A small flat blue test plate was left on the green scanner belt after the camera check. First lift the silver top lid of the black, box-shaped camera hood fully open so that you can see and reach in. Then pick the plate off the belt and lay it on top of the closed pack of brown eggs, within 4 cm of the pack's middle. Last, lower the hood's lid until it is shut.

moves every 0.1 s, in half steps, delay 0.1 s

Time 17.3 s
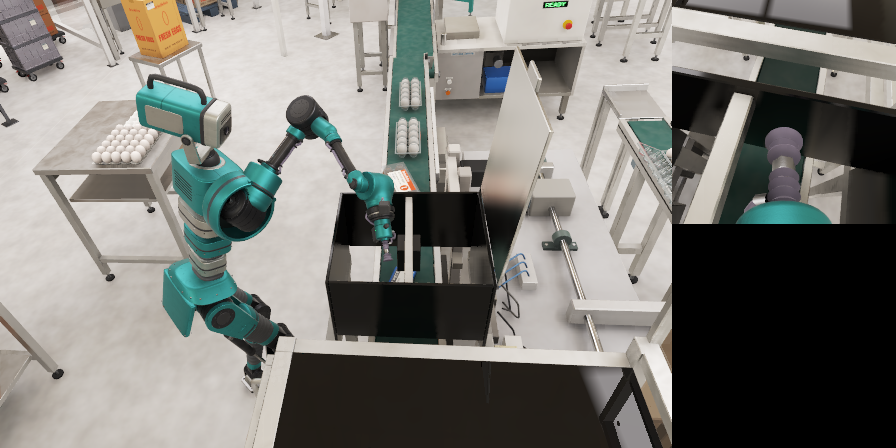C542 R507711444505561421405479478040e463659533

R467566541536510506500
R470570546536510506500
R473576552537510503500
R481580554538510501500
R487584557536512497500
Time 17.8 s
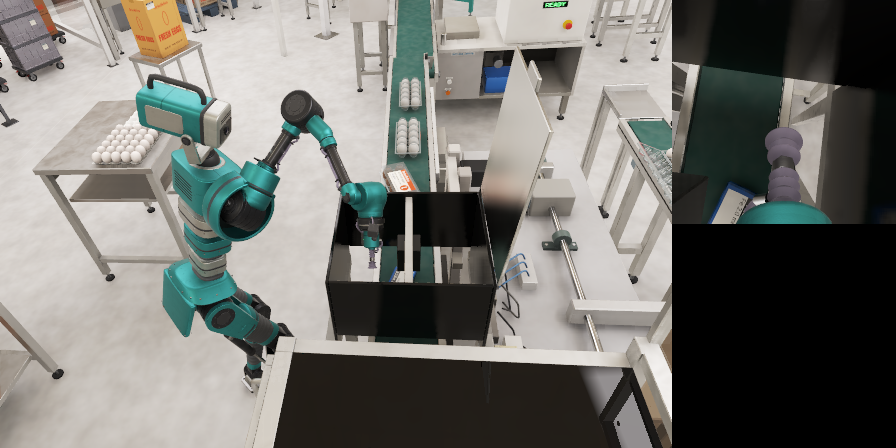C542 R499731456495584446404482480040e463653527

R498588555531514493500
R509588550529516490500
R516572537522516489500
R516552523513514490500
R512528512505510492500
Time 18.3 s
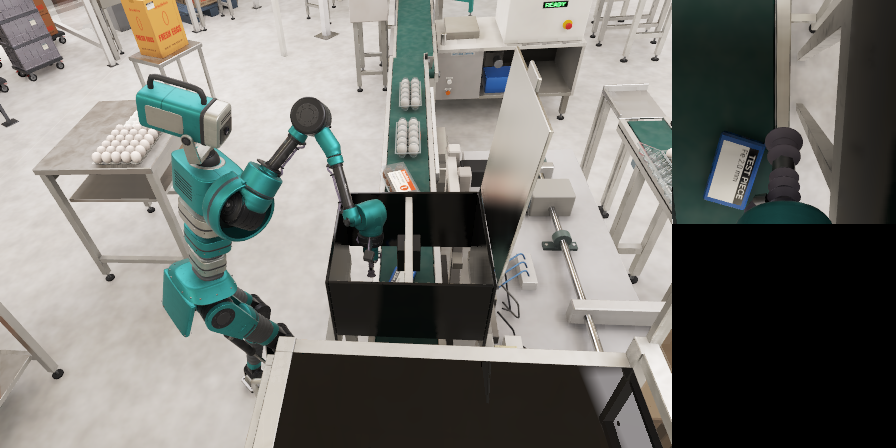C542 R500753469496595469401492491040e471653515

hold
R500500500
hold
R500502500
R502514508503500501500
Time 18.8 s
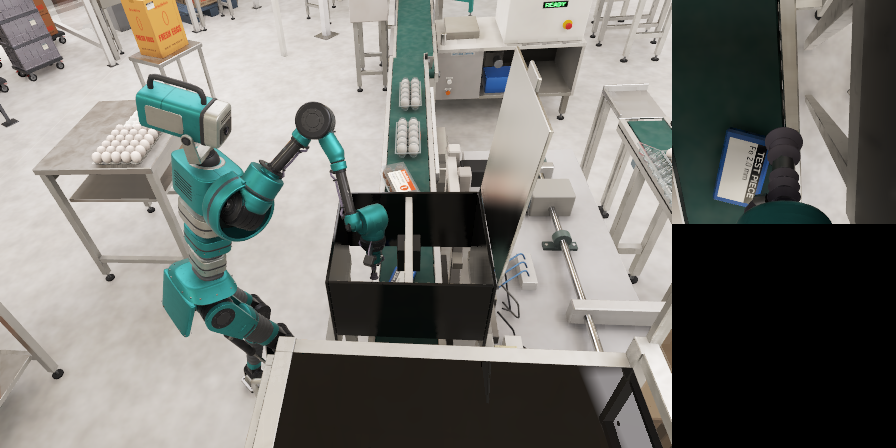C542 R501755470497596471400495494040e472653514

R506528517505500501500
R510542524507498503500
R513550529509498504500
R516554530509500504500
R519552528509500504500
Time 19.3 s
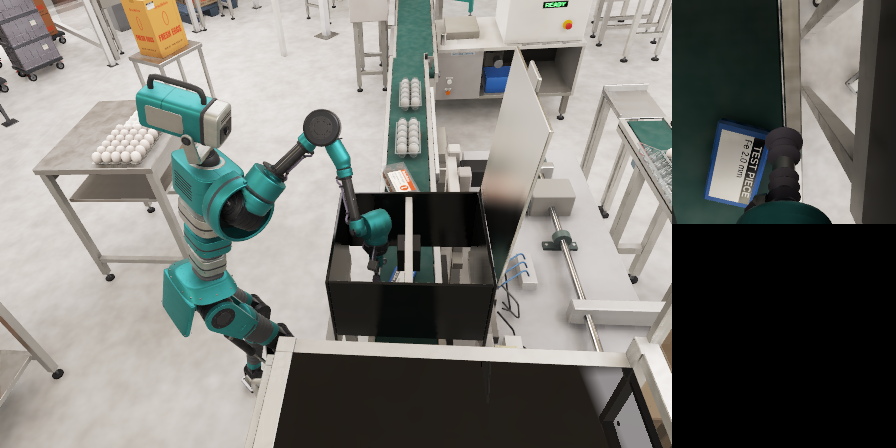C542 R504765476495597477401493493040e478660511

R519542524508498502500
R516532518505498501500
R511516510
R504504502
hold
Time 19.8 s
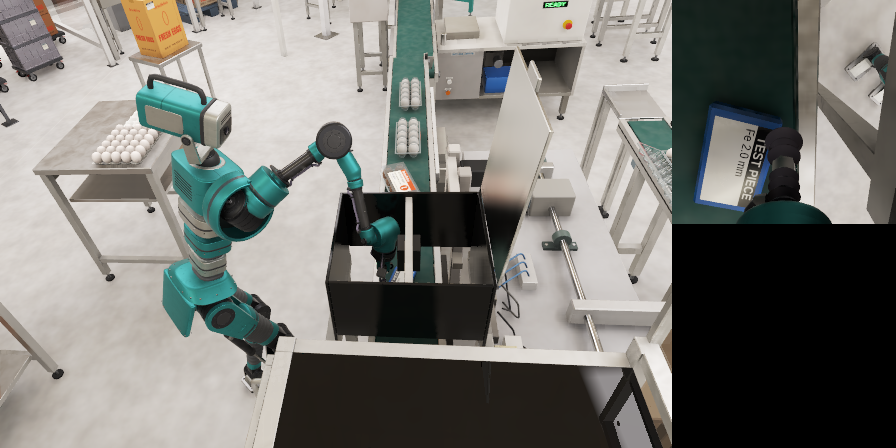C542 R507774481493598481401491491040e482666511

hold
R507510508503500501500
R515520514504500502500
R521530520507500503500
R523534523507500503460
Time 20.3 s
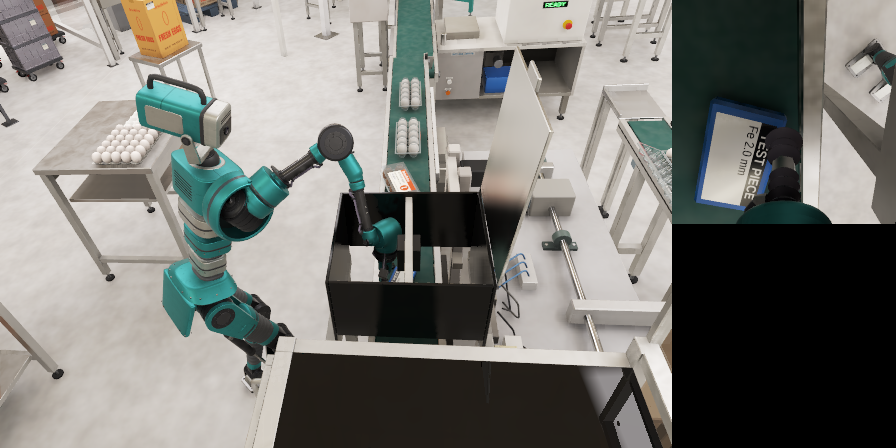C542 R510777483492598483401490491040e483670512

R521534520
R518534517503498501500
R511530510
R504524502
R500516500
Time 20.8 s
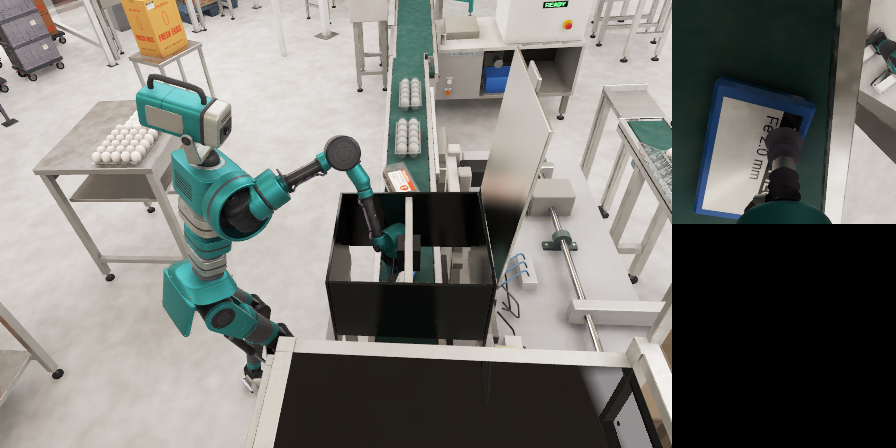C542 R514786487490599486401489490000e486679513

R499512498
hold
R500504500
hold
hold
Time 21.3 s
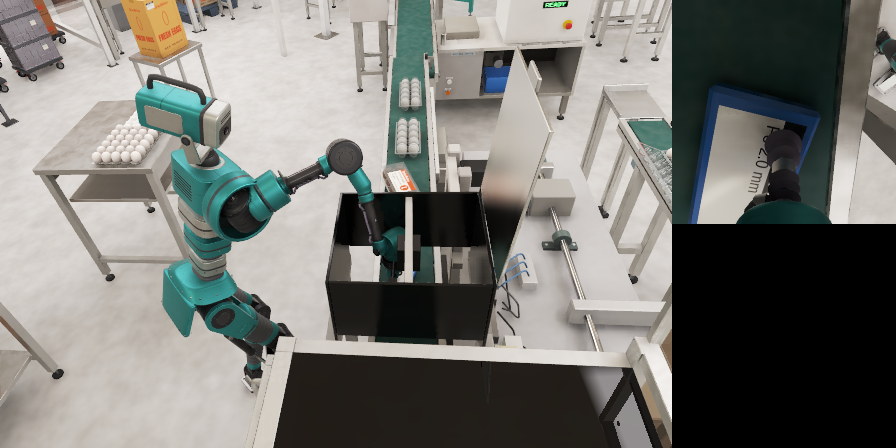C542 R514788487491599487401490490000e487680511

R501492502
R498478501
R492464498497502502500
R484454496495502503500
R470452493491504505500
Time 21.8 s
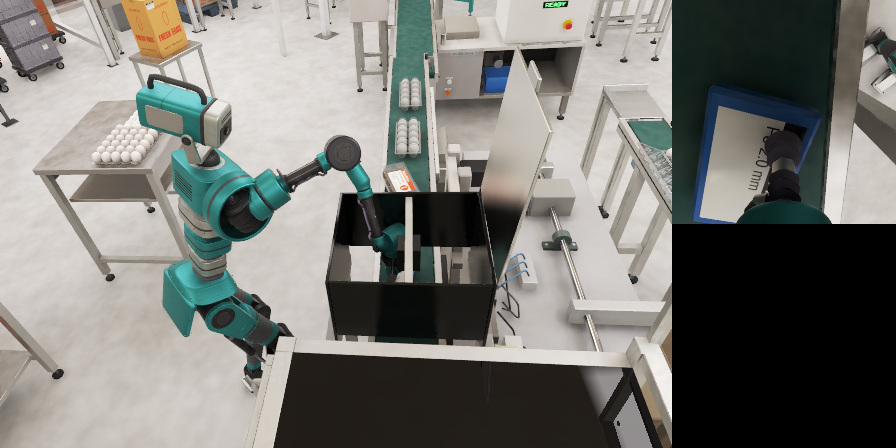C542 R513782487490598485401489491000e484674514

R461454489489504504500
R460452484488504503500
R462446483487506506500
R463438485489506504500
R467432485490504503500
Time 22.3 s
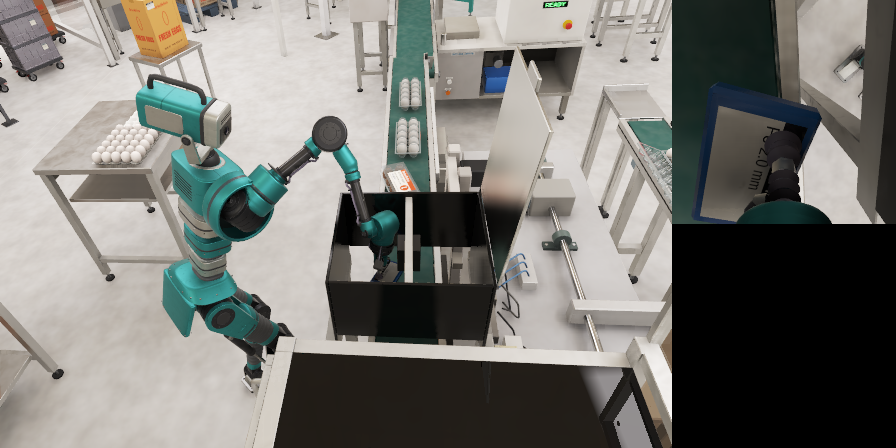C542 R503768483486596476401485497000e475664523

R472424484494504506500
R476416487496502509500
R483406491500498512500
R492400495503496517500
R501396497505494520500
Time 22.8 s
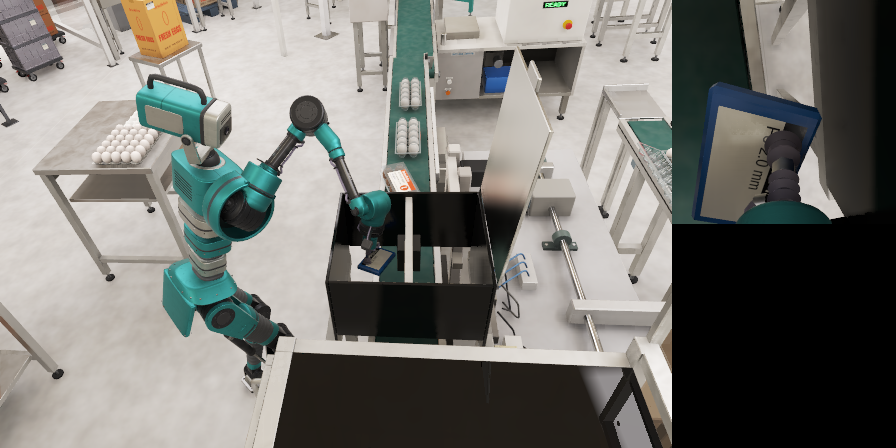C542 R496744480480594473402478498000e463655529

R506394499505492523500e478476495
R512392500506492525500e484476489
R515392502505494523500e492482486
R522394510502494520500e494486487
R527398518500492516500e498490489
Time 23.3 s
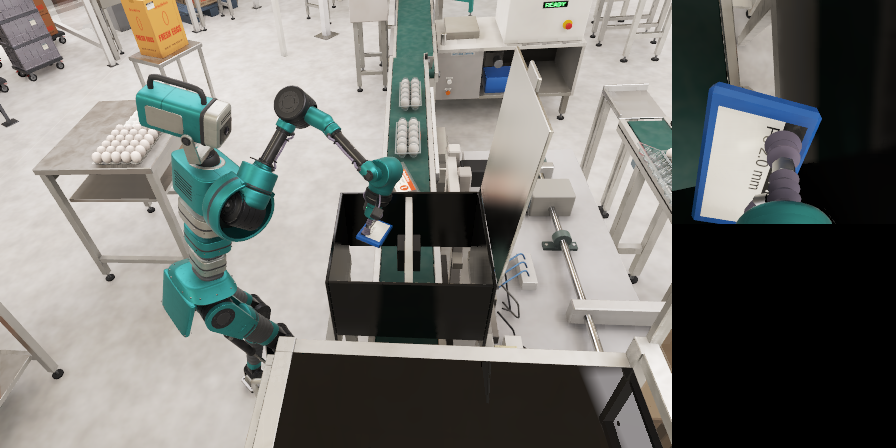C542 R499715480463590476409460491000e458649527

R535404530500490512500e502494492
R545412543500486507500e505496490
R555430556501482502500e510504494
R561446566502478496500e514510496
R563466577501472495500e516514500
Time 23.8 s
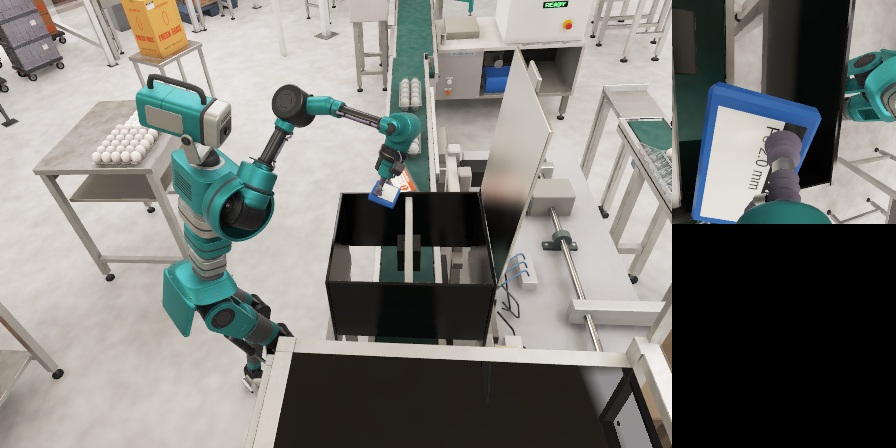C542 R510691491462588471413455479000e459648525

R564484583502470492500
R564500587505468490500
R560518588505468490500
R556532588505470490500
R550542587507472489500
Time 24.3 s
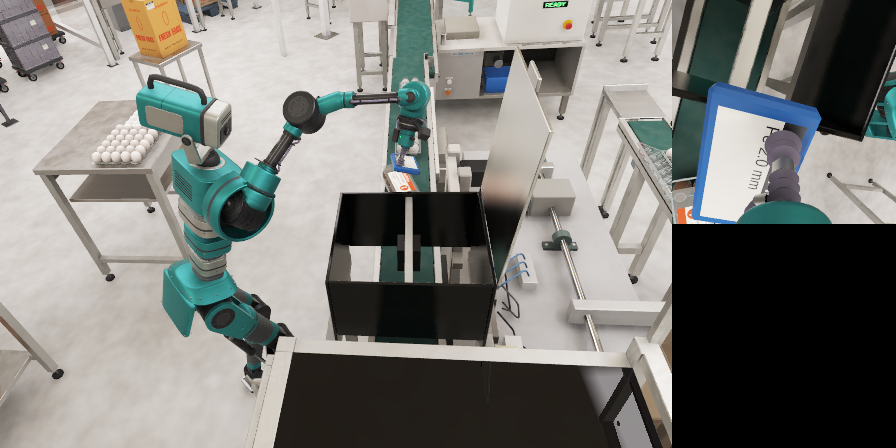C542 R527690515478591464420462453000e466657528

R545550585509476488500
R541558583510480489500e525540506
R535566582513482490500e523540507
R529572578513486490500e516540511
R523576577514492489500
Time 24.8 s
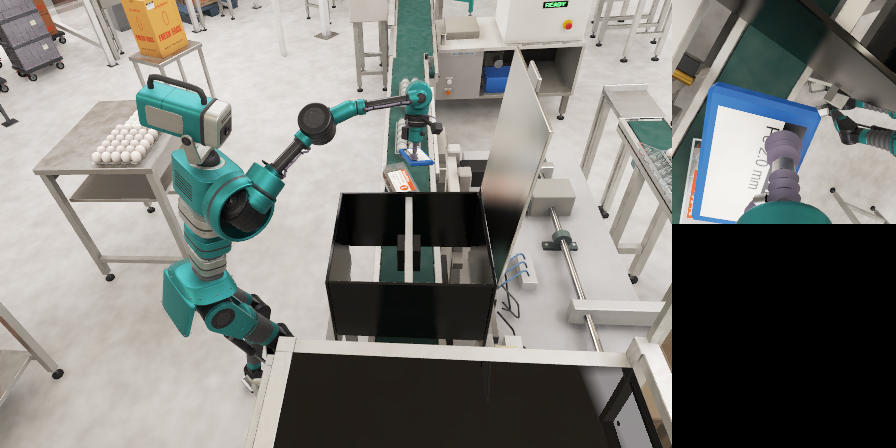C542 R538706538494595469428474435000e472668531

R519578575515496491500
R513582572515500491500
R507584570518506491500
R500584570520512490500
R496584570518516491500
